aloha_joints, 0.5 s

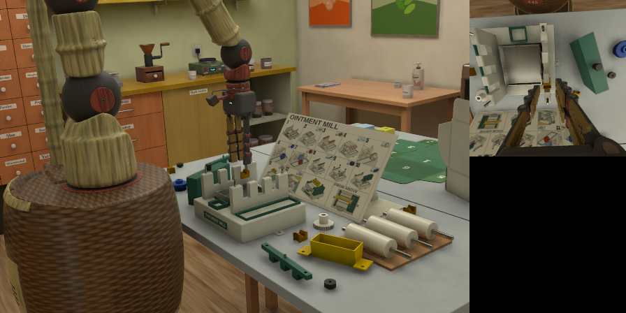R joints -8 -4 38 114 0 32 3, 430 57 860, 0 0 -100, -8 100 0, 34. Torso joints 150. Base. Camera -219 -1152 1254, 44 85 -28, 88 -47 -6
[-0.139, -0.069, 0.661, 1.986, 0.000, 0.562, 0.055, 0.25, 0.150, 0.000, 0.000, 0.000]

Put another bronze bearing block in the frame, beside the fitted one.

[-0.273, 0.043, 0.622, 1.845, 0.002, 0.630, 0.317, 0.25, 0.150, 0.000, 0.000, 0.000]
